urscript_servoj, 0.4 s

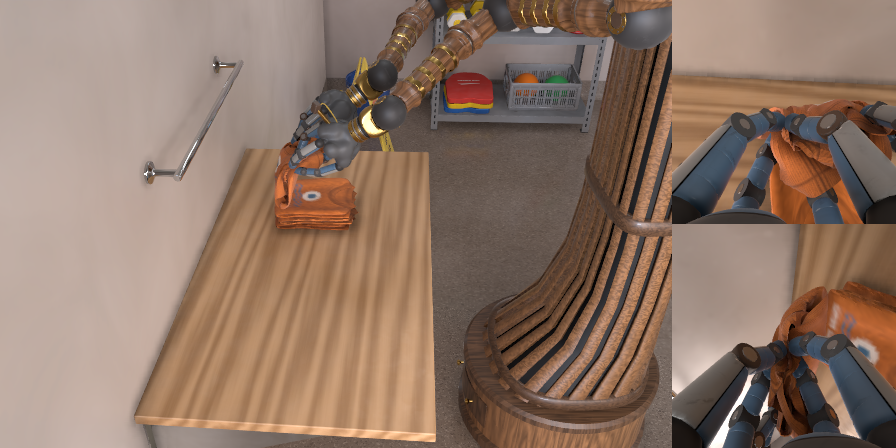R joints 48 67 -110 111 7 -58 -51, 788 -99 201, 80 18 -57, -52 69 -51, 3, tips 0 -7 180, 17 4 179, 2 15 181, -16 1 180. L joints -72 79 117 109 -7 -50 53, 786 26 201, 81 -16 -57, 32 -69 65, 3, tips 0 14 179, 12 2 180, -2 -10 180, -13 -3 179. Torso joints 455. Base. Camera 668 1550 1080, 1 -82 -57, -100 0 -3
servoj([0.8329, 1.1698, -1.9119, 1.9396, 0.1208, -1.0125, -0.8937]) # right
rq_move(251) # right
set_thumb([0.000, -0.007, 0.180]) # right
set_index([0.017, 0.004, 0.179]) # right
set_middle([0.002, 0.015, 0.181]) # right
set_ring([-0.016, 0.001, 0.180]) # right
servoj([-1.2496, 1.3706, 2.0412, 1.8954, -0.1267, -0.8741, 0.9230]) # left
rq_move(251) # left
set_thumb([0.000, 0.014, 0.179]) # left
set_index([0.012, 0.002, 0.180]) # left
set_middle([-0.002, -0.010, 0.180]) # left
set_ring([-0.013, -0.003, 0.179]) # left
set_torso([0.455])
set_base([0.000, 0.000, 0.0000])

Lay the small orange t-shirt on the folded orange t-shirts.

servoj([0.8033, 1.1586, -1.9063, 1.8577, 0.1282, -0.9612, -0.9001]) # right
rq_move(255) # right
set_thumb([0.000, 0.020, 0.161]) # right
set_index([-0.018, 0.000, 0.154]) # right
set_middle([0.000, -0.023, 0.152]) # right
set_ring([0.020, 0.000, 0.153]) # right
servoj([-1.2042, 1.3482, 2.0383, 1.8137, -0.1393, -0.8390, 0.9269]) # left
rq_move(255) # left
set_thumb([0.000, -0.012, 0.162]) # left
set_index([-0.024, 0.000, 0.152]) # left
set_middle([0.000, 0.029, 0.151]) # left
set_ring([0.021, 0.000, 0.153]) # left
